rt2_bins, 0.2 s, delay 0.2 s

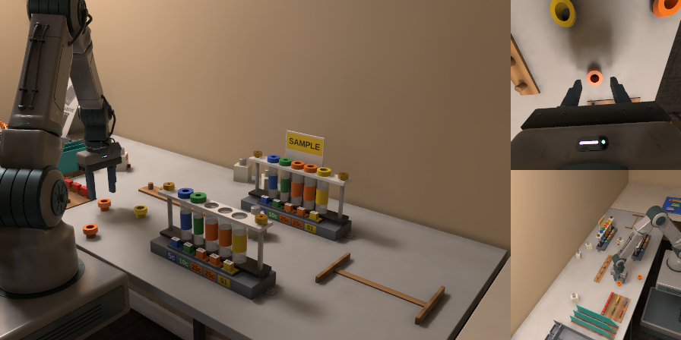R 417 282 58, 0 0 -100, -100 4 0, 54. Base. Camera -361 -819 582, 76 56 -33, 60 -80 2

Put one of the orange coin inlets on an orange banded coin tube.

0 128 128 120 128 128 128 131 128 128 128
